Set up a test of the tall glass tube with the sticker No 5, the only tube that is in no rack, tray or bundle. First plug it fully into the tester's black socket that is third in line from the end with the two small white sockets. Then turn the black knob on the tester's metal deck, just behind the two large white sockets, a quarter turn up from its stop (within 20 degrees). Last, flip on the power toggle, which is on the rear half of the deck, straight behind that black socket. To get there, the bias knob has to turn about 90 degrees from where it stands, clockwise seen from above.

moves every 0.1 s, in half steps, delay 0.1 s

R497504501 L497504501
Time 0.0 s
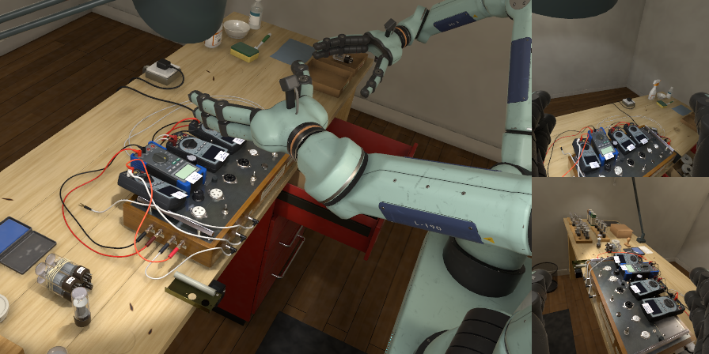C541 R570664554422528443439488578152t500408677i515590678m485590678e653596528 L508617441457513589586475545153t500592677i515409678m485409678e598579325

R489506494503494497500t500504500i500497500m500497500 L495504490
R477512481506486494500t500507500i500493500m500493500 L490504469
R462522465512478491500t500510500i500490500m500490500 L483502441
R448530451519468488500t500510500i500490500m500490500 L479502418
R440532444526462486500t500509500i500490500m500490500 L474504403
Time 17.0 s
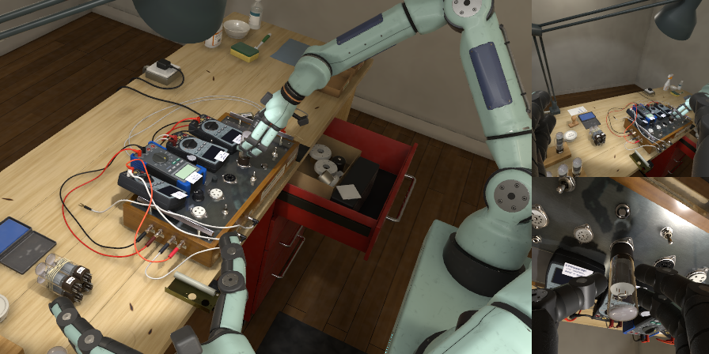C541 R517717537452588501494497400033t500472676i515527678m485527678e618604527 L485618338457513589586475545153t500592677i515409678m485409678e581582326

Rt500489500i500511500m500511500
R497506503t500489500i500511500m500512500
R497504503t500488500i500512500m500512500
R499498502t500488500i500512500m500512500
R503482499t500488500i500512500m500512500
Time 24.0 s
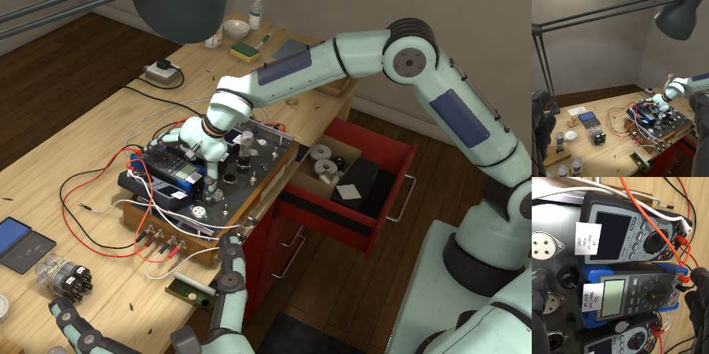C541 R477715500462590519419457540152t500409677i515591678m485591678e577611478 L485618338457513589586475545153t500592677i515409678m485409678e581582326

R496434539
R492448569
R487470593502500501500
R482488608501500503500
R479496610
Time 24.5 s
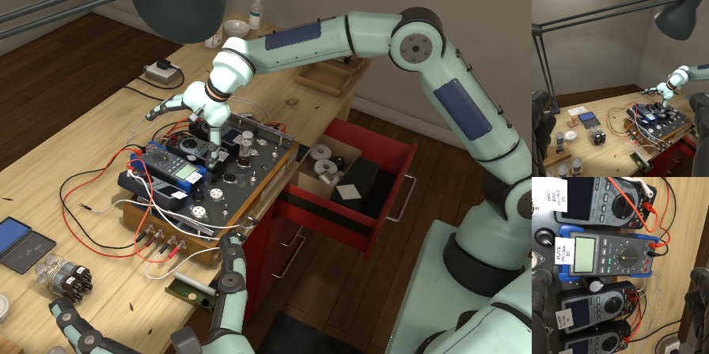C541 R475701520461590520419456540152t500408677i515591678m485591678e581610489 L485618338457513589586475545153t500592677i515409678m485409678e581582326

R481500612501500503500
R479498611
R481498612501500503500
R479502610502500505500
R482518596
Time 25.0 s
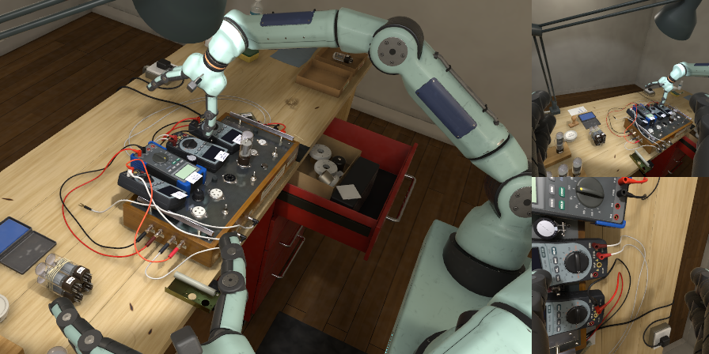C541 R471700547460589520420455539152t500408677i515591678m485591678e578620502 L485618338457513589586475545153t500592677i515409678m485409678e581582326

R484534573
R487540542
R491538518
R494524506
hold
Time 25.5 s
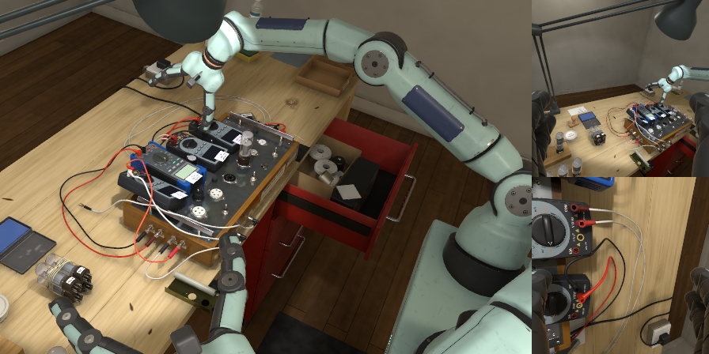C541 R470708560458589521421453539152t500408677i515591678m485591678e575633510 L485618338457513589586475545153t500592677i515409678m485409678e581582326

hold
hold
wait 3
R494504504
hold
hold
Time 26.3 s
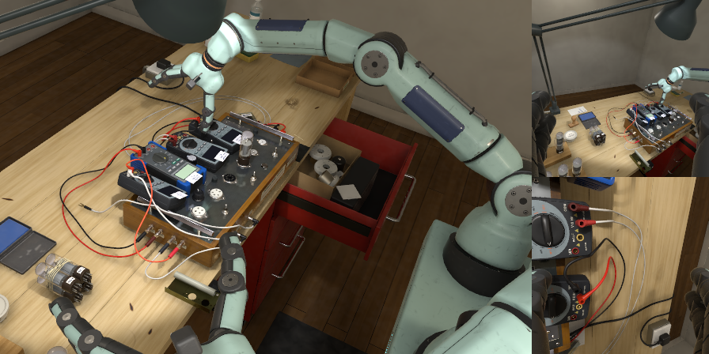C541 R469709560458588521421453539152t500408677i515591678m485591678e575633510 L485618338457513589586475545153t500592677i515409678m485409678e581582326

hold
R497512501
R501524503499502502500
R501528503
R497526503
R495524502
